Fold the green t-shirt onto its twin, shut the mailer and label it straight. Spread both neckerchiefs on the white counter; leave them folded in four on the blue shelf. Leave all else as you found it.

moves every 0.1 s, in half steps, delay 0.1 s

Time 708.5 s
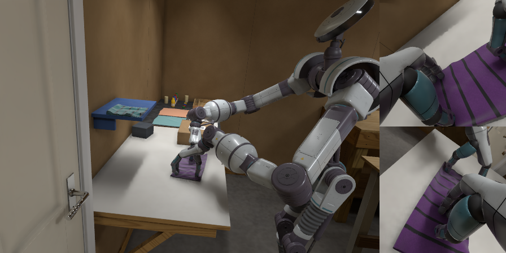C518 R520661599500600500484500401026t521535653i530581655m506581654e610599691 L508660552499600500599501484080t521492653i530392655m506391654e595610449

hold
L498504500
hold
Lt501501501
hold
R502504500500502500500i500500499 L498506500500502500500t501501500
R504504500500506500500m501500500 L496506500498506500500
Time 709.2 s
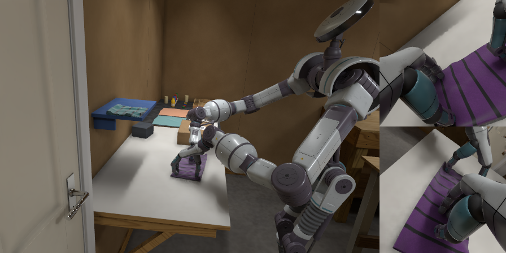C518 R520661599500600500484500401027t522535653i530581655m506581654e610599691 L508660552499600500599501484080t521492654i530392655m506392654e595610448

R506506500500510500500 L492506503500510502500t501499500i500501500m500501500
R510506499500514500500i500500501 L488506505500516502500t500494500i500505500m500503500
R514506497500518500500 L484506505500518500500t500491500i500506500m500503500
R516506497502522500500 L480506507500520500500m500503500
R518508497502522500500m499500500 L479506510500522502500i500503500m500503500
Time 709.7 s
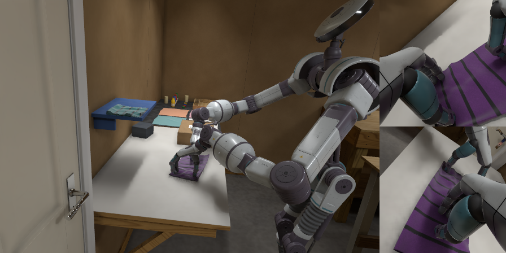C518 R522661599500600500472500404026t521535653i530580655m507581654e613599693 L506660553499600500596501472073t522489653i530397655m506395654e593608448

R516508495500522500500 L479506510500524502500i500502500m500503500
R516508495500522500500i500502500 L481506509502524500500
R516508495500522500500 L481506511502522500500m500502500
R516508495502522498500 L479506512502522500500
R516506493500524498500i501502501 L481506513500524500500m500501500
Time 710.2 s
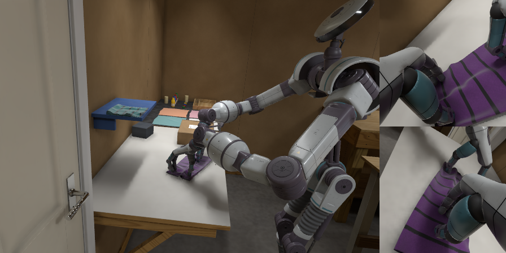C518 R526661597500600501454501411026t521535653i529581654m506581654e619600696 L501660556499600500588501453067t522487653i530399655m506399654e589604448

R516508493500522500500 L483506513500522500500
R514506493500520500500 L485506515502520500500m500501500
R512508493502516500500 L487506513502516500500
R508508495502512500500 L489506509500512500500t500499500
R504508498500508500500 L492506505500508500500
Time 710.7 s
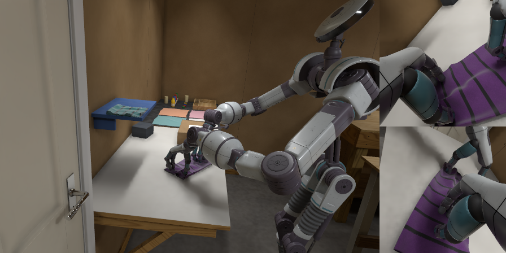C518 R529661595500600501439501421026t522535653i530581655m506581654e623603696 L497660560499600500579501439066t522487653i530400655m506400654e585601450

R504508498500504498500
Ri500503500
hold
Ri500503501
R502506500 L498506500500502500500t499500500m500499500
R504506498502504500500 L496506502500506500500t500504500i500495500m500495500
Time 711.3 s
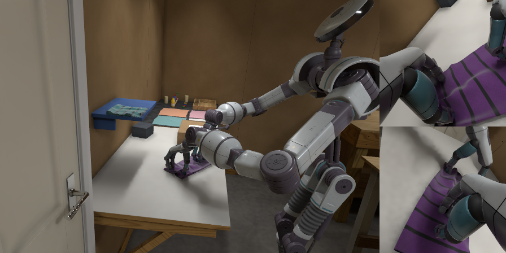C518 R529661595501600500437501423026t521535653i530581654m506581654e624604696 L496660560499600500577501437066t522487653i530400655m506400654e584600451

R504506498502508500500 L494506504500508500500t500507500i500491500m500490500
R506506496500510498500 L492506505500510500500t500508500i500490500m500490500
R508506493500512498500 L490506507502512500500t500507500i500492500m500492500
R507506491502514500500 L489506511502514500500i500495500m500494501
R509506491502516500500 L489506513500516500500t499503500i500498500
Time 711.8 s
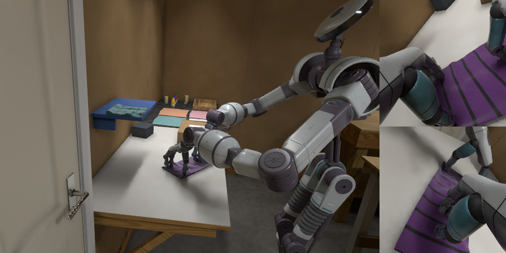C518 R530661594501600500432501427026t522535653i530582655m506581654e625605696 L495660562499600501573501431085t522495653i530389655m506390654e582599452

R509506491502518498500 L489506515500520500500t499501500i500501500
R509506489502520498500i500501500 L487506517502522500500m500496500
R509506487502522500500 L487506519502522498500i499500500m500498500
R509506489502522500500 L487506519500522498500t500495500i500502500m500502500
R509506489502522500500 L488506521500522500500t501491500i500504500m500504500
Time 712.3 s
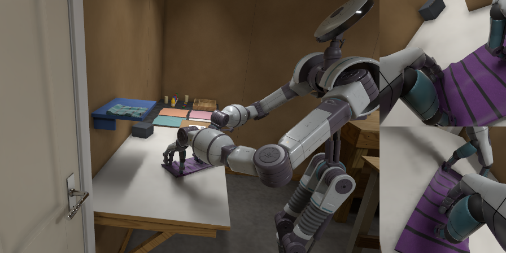C518 R533661592501600501420501440026t522535653i530582655m506581654e628609693 L492660566499600501560502420088t521497653i530388655m506388654e578597456

R509506487500522498500 L490506523500522500500t501491500i500505500
R507506487500522498500 L492506521500522500500m500503500
R507506487502522500500 L492506521502522500500i500503500m500503500
R507506487502522500500 L494506523502522498500t500497500m500503500
R507506487502522500500t499500500 L496506522500522498500
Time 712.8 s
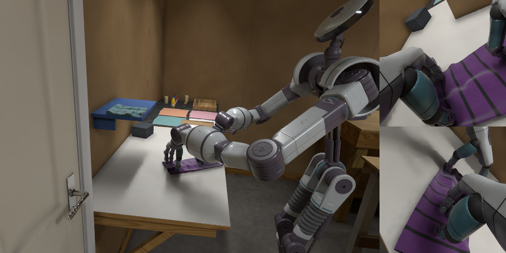C518 R535661589501600500410501457026t522535653i530581655m506581654e630615689 L489660571499600501543502410076t522490653i529393655m506394654e573595462

R507506487502522500500 L498506524500524500500m500502500
R509506485502522498500 L498506522502524500500i500501500
R507506487500522498500i501501500 L500506524502522500500
R507506485500522500500 L500506524500522500500
R507506487502522500500 L500506524500522500500
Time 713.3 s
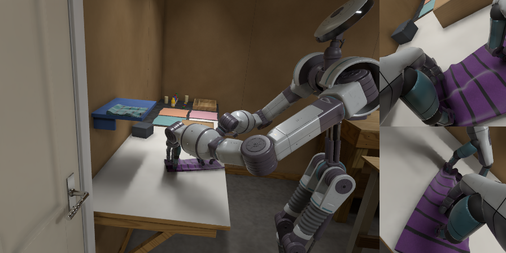C518 R536661585501600500403501475026t521535653i530581654m506581654e632622682 L489660577499600502524502403073t522489653i529395655m506397654e569594470

R507506487502522500500t501500500i500500501 L502506524500522500500
R507506487502522498500 L504506522502522500500
R507506485502520498500 L508506521502520498500
R507506487502518498500 L507506518500518498500
R505506490500516500500i500501500 L505506518500516500500
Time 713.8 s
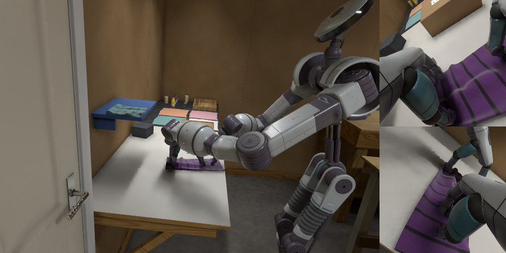C518 R538661582501600500400501494026t521535653i530581655m506581654e632628674 L490660583499600502505502400073t521489653i529396655m506397654e567594478

R503506492500514500500 L505506516500514500500
R504506494502512498500 L505506512500510500500
R504506494502508498500 L505504510502508498500
R502506496502506498500 L502504506502506498500
L502506504500504500500
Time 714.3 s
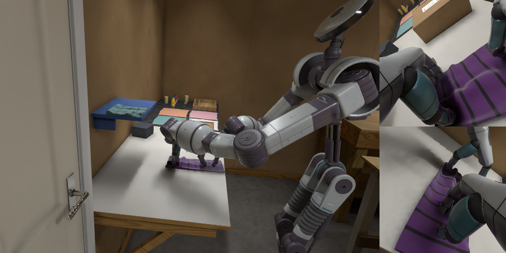C518 R539661580501600500400501506026t521535653i530581655m506581654e633631669 L491660586499600502494502400072t521489653i529396655m506397654e565594483

hold
hold
Lt500499500
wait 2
R502504502 Lt500500501i500499500m500499500
R504506502 L504504498t500505500i500494500m500494500
R508506499 L508506497t500510500i500490500m500488501
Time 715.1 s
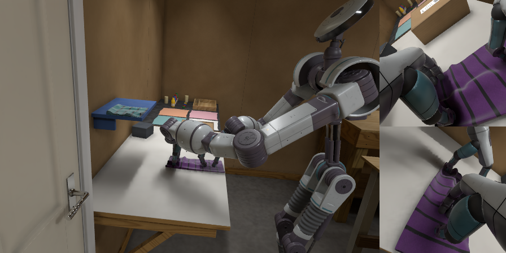C518 R539661580501600501400501507026t521535653i530582655m506581654e633632668 L491660587499600501492501400072t521489653i529396655m506397654e565594483

R512506499 L512506497t500511500i500490500m500488501
R516506499 L514504497t501509500i500493500m500489500
R520506501i500499500 L516504497500500498500t501506500i500497500m500492500
R522506500498500498500 L518504499m500494500
R520506501 L520504497
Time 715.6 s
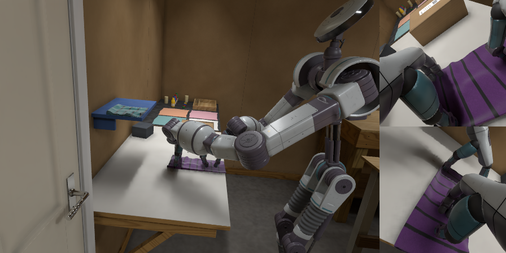C518 R542661579501600501400501507027t521535653i530582655m506581654e635632668 L495660586499600502492502400098t521502653i530383655m506383654e566595481

R520506501 L520504497t500499500i500501500m500501500
R520506499 L520506497t500494500i500504500m500504500
R522506498 L520506497t500489501i500506501m500505500
R522506500500502498500i500498499 L520506497t501489501i500506501m500505500
R520506501 L520508499500498498500t501493500
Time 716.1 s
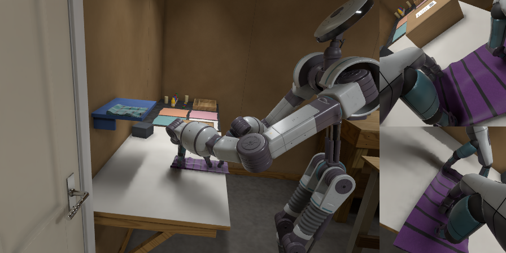C518 R548661579501600500400501507026t521535653i530582655m506581654e638633670 L499660586500600502492502400091t521498654i530387655m505385654e568596477

R520506501 L520508499t501498500i500501499
R520504499 L518508497m500501500
R518506499 L516508497m500502500
R514506499i499500501 L514506497t501501500
R510506499 L512506497
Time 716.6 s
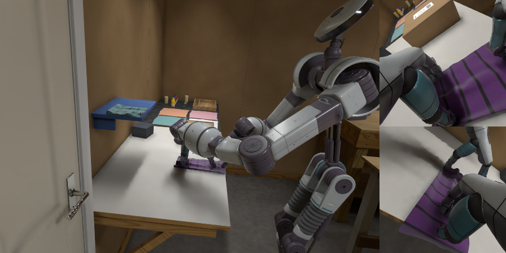C518 R552661579501600499400501508025t521535653i530580654m506581654e641634670 L504660586500600501493501400083t520493654i529390655m505389654e569597474

R508506499m500501501 L508506497
Lt501501499
R502506502 L500508500
Ri501500500 Lt501500500
Lt501499500i500501500m500502500
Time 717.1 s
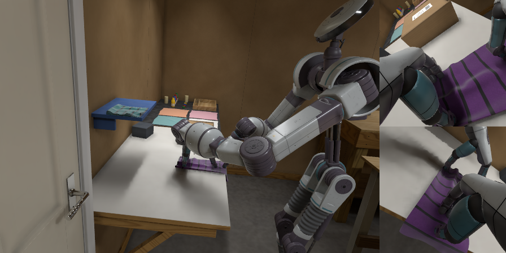C518 R554661579501600499400501508026t521535653i529581655m506582655e642634670 L506660585500600501493501400084t520495653i529390655m505390654e570597473

Rm500499500
hold
hold
hold
Rm500501500
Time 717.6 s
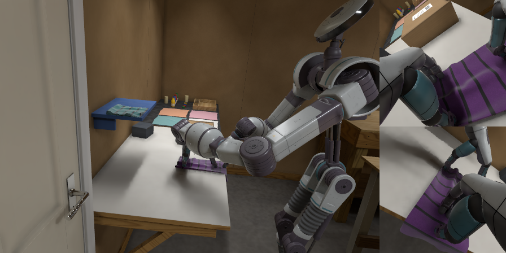C518 R554661579501600499400501508026t521535653i530581655m506581654e642634670 L506660585500600502493502400084t520495653i529390655m506391654e570597473

hold
hold
hold
Ri500501500
Rm501500500 L500506498
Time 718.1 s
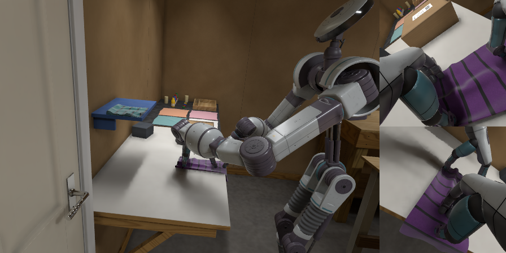C518 R554661579501600499400501508026t521535653i530581655m506581654e642634670 L506660585500600502493502400084t520495653i529390655m506391654e570597473

R502496500 L500498498
R500484500i500501500 L500486498
R498474498 L500474498t501498500i500501500
R500470500i500499500m499500500 L500470500t500501500i500498500m500497500
R502480500i500499500 L502480500t500505500i500495500m500494500
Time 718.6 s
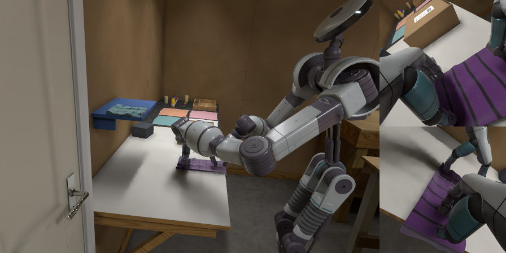C518 R554657579502600499400502508026t521535653i530582655m507581654e641634670 L505656585500600502493502400082t521494653i529391655m506392654e570596472

Lt500507500i500493500m500492500
hold
hold
hold
hold
hold
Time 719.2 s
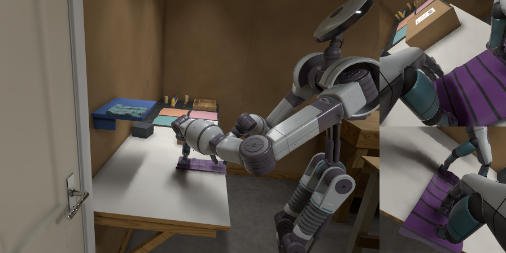C518 R554655579502600499400502508026t521535653i530581655m506581654e640634670 L506654585500600502493502400096t521500653i529384655m505383654e569595472

L500504500
hold
hold
hold
R502496504498500502500t500497500i500503500m500503500 L506496496500496498500t500496500i500502500m500503500
R507492510498500506500t500494500i500506500m500506500 L509492491500492498500t500492500i500506500m500507500
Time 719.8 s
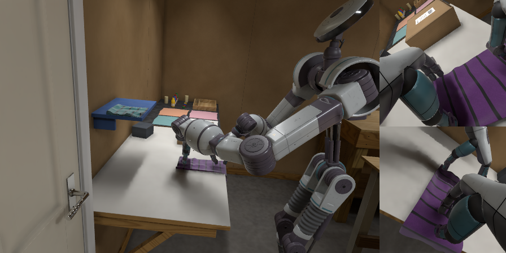C518 R554655579502600499400502508026t521535653i530581655m506581654e640634670 L506654585501600502493502400096t521500653i529384655m505383654e569595472

R509488515497500508500t500491500i500509500m500509500 L511490487500488498500t500490500i500509500m500510500
R511488517497500508500t500490500i500510500m500510500 L513488485502486498500t500494500i500510500m500505500
R512486521495500510500t500489500i500511500m500511500 L515486483502484496500t500495500i500505500m500505500
R514486523495498510500t500489500i500511500m500511500 L517484481500482496500t500499500i501500500m500500501
R514482525493498513500t500490500i500509500m500509500e533478544 L520482478500480496500t500493500i500503500m500503500
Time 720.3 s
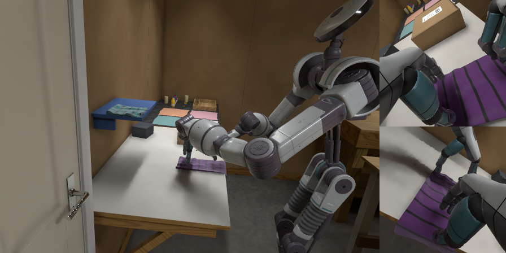C518 R556651583494600496401494508054t521521653i530596655m506596654e646632675 L509651581503600502506502400075t521490653i529395655m506393654e572595465

R514482525493498515500 L524480476502478496500t500499500i500502500m500501500
R518484527493498515500 L526480474502476494500t500498500
R520484527491498517500i500501500 L528480472502474494500t500501500m500502500e523490452
R522488526491498519500 L530478472502472494500
R524492524489498519500 L536478471502468494500
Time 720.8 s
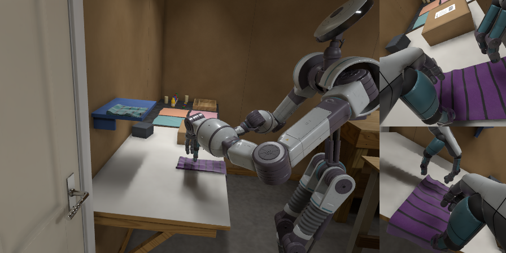C518 R560646589480597489402481507069t521513653i530603655m506603654e657626687 L516645575507600504527502404071t521487653i530397655m506395654e577594454

R528500522492498521500 L540482469502466494500
R529502518492498525500 L540482467502464494500
R531504518494498525500 L544488469504464494500
R533506518494496525500 L548494468506466496500
R535506515494496527500e576468524 L550496468510468503500
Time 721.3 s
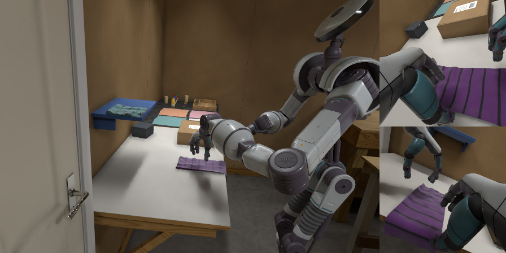C518 R567646594462591481408463507070t521513653i530603655m506603654e676618697 L527641567510599509556502417071t521487653i530397655m506396654e587594441

R535508513494496527500 L554496468515468509500
R533508512494496527500 L560500467519468513500
R531508508494496527500 L562498467519468513500
R528510504496498526500 L562500467519470513500
R526512502496498526500e572504475 L562500471517470513500
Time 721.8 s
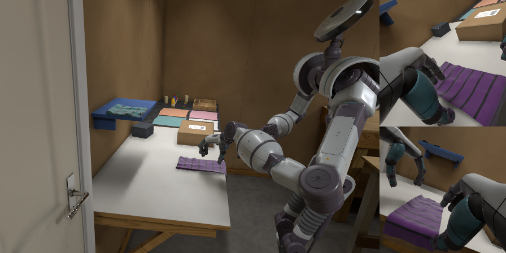C518 R574646597443578475418443506070t521513653i530603655m506603654e696611701 L541640559497597525577518439071t521487653i530397655m506396654e608600426

R522516500498498526500e570508469 L560502475517468513500
R520522501500498526500e565512463 L561504479517468513500
R520524501500498528500e557512462 L559504484517470517500e614542492
R522530498500498526500 L557508488517474519500e606536496
R518528499500498526500 L554510494514480525500e594528499
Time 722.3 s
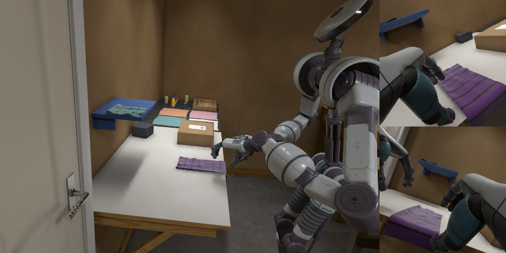C518 R580650597427563472434425504070t521513653i530603655m506603654e713613694 L556639554477590538587536466071t521487653i530397655m506396654e636609419

R514528499500498524500 L550518500510486527500e592526503
R510522499499498516500 L536516503508492521500e573522509
L516510503
hold
hold
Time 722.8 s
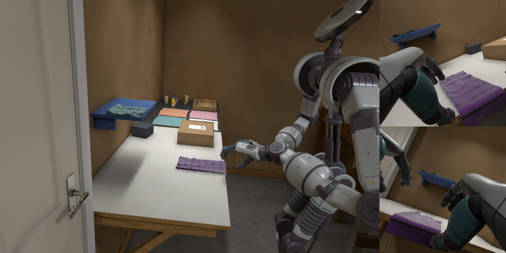C518 R583654597420552471445416504070t521513653i530603655m506603654e714614692 L564641554460582542582552477071t521488653i530397655m506396654e655614420

R498500500500500500500
R500500500
R502504502500500504500 L506504502500498504500
R506514502499500512500 L524516502505494516500e547514509
R510524499499498518500 L544528505510490525500e590526521
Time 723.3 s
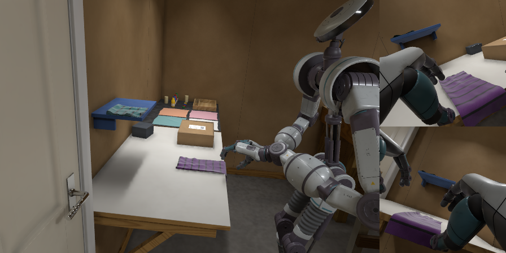C518 R583655597418550471447415504070t521513653i530603655m506603654e713614692 L565642554458580542581554478071t521487653i530397655m506396654e656615420

R510526497500498522500 L551534506510490531500e619538539
R506522500500498522500 L547534509510490531500
R506524500501498520500 L541538509510490529500
R504524498501500520500 L533538512508490527500e580526550
R504526496502500522500 L529540512508490527500e526516528
